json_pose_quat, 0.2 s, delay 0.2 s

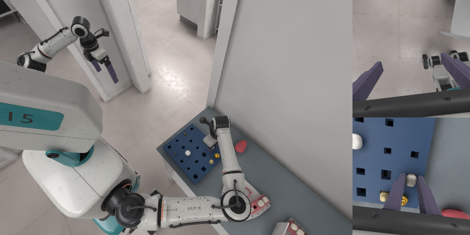R 487 -290 903, -1 1 -100, 98 -20 -1, 26. L 400 330 1145, 0 0 -100, 0 -100 0, 128. Base. Camera 131 -388 1786, 37 35 -86, 62 -78 -5
{"right": {"position": [0.487, -0.290, 0.903], "rotation": [0.006, -0.775, -0.632, 0.000], "gripper": 0.026}, "left": {"position": [0.400, 0.330, 1.145], "rotation": [0.000, 1.000, 0.000, 0.000], "gripper": 0.128}, "base": [0.000, 0.000, 0.000]}

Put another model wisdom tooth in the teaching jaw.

{"right": {"position": [0.487, -0.290, 0.915], "gripper": 0.017}}
